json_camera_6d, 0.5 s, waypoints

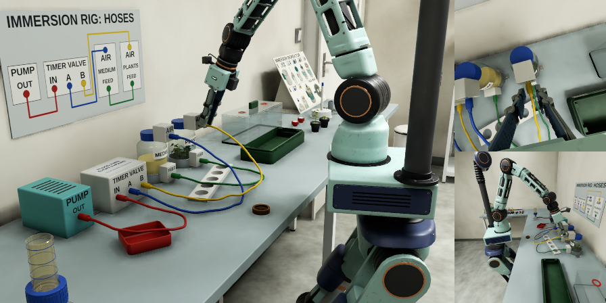R -65 -102 1485, -33 83 45, 48 -27 84, 26. Base. Camera 495, -1 -96 -29
{"arm": {"position": [-0.065, -0.102, 1.485], "rotation": [-0.814, -0.491, 0.311, 0.481, -0.268, 0.835], "gripper": 0.026}, "base": [0.000, 0.000, 0.000]}

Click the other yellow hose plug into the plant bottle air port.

{"arm": {"position": [-0.017, -0.167, 1.437], "rotation": [-0.813, -0.494, 0.308, 0.480, -0.269, 0.835], "gripper": 0.073}, "base": [0.000, 0.000, 0.000]}
